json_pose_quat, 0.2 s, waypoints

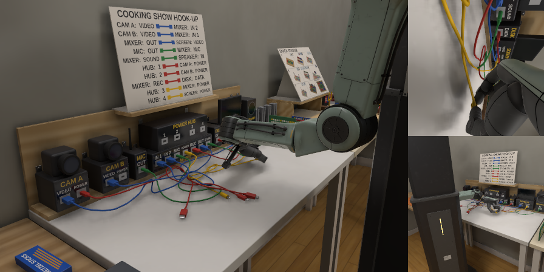R 43 -478 27, -81 0 -59, -2 -100 2, 0, tips 22 42 128, 25 66 130, 8 54 76, -14 51 67. Base. Camera 624 500 426, -33 -90 -27, -94 35 -1
{"arm": {"position": [0.043, -0.478, 0.027], "rotation": [0.005, 0.892, -0.013, -0.452], "gripper": 0.000, "thumb": [0.022, 0.042, 0.128], "index": [0.025, 0.066, 0.130], "middle": [0.008, 0.054, 0.076], "ring": [-0.014, 0.051, 0.067]}, "base": [0.000, 0.000, 0.000]}

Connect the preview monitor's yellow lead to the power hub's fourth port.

{"arm": {"position": [0.043, -0.479, 0.029], "rotation": [0.011, 0.892, -0.001, -0.452], "gripper": 0.001, "thumb": [0.024, 0.053, 0.123], "index": [0.027, 0.056, 0.125], "middle": [0.008, 0.053, 0.077], "ring": [-0.014, 0.050, 0.068]}}
